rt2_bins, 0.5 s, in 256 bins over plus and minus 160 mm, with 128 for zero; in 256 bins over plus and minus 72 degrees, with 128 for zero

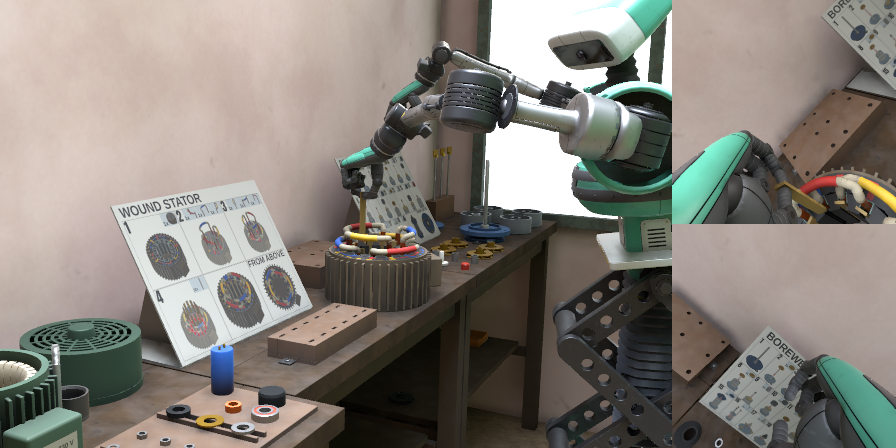R 537 -467 1091, -10 -1 -100, 97 -20 -9, 13, tips 17 27 106, 17 67 108, 6 44 74, -10 40 66, -22 39 60. L 585 -71 965, 11 -6 -99, -86 50 -12, 0, tips 17 -37 106, 20 -52 108, 7 -44 65, -10 -43 57, -22 -41 52. Base. Camera 260 1711 1250, 21 -96 -18, -98 -21 1

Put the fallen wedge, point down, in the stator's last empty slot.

0 130 118 130 132 130 123 220 128 128 128 128 128 128 128 128 128 128 128 128 128 128 128 128 128 128 128 128 128 254 128 128 128 128 128 128 128 128 128 128 128 128 128 128 128 128 128 128
